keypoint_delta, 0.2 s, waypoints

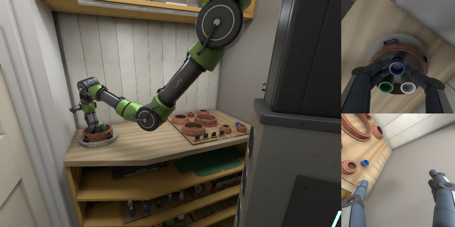R 503 191 842, -4 35 94, 27 -90 35, 126, tips 0 -75 146, 12 74 147, -12 74 147. L -420 339 777, 2 100 -1, -72 2 69, 25, tips 0 21 145, 12 -21 146, -12 -22 147. Base. Camera 1239, 0 32 95, 100 0 0

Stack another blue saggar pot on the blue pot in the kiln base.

R500500500500500500501500500i500500500m500500500 L500512500510500490489501511t500496499i500503499m500505498 B500500500
